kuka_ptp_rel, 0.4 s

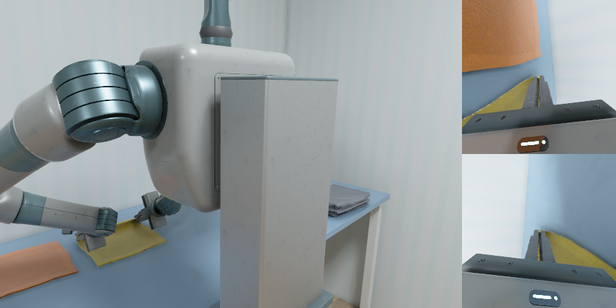R joints 66 27 -121 105 -8 -79 30, 656 -134 34, 87 -1 -50, -50 1 -87, 5. L joints 62 25 -115 103 -9 -79 24, 657 91 35, 87 -2 -50, 50 -1 87, 5. Torso joints 815. Base. Camera -443 455 563, 69 -69 -22, -71 -71 1

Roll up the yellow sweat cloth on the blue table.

R: PTP_REL {A1 -0.49, A2 0.16, A3 -0.97, A4 2.07, A5 -0.87, A6 -2.29, A7 0.67}
R: GRIP(6.5)
L: PTP_REL {A1 -1.03, A2 0.32, A3 -0.23, A4 2.09, A5 -1.11, A6 -2.22, A7 0.00}
L: GRIP(6.2)
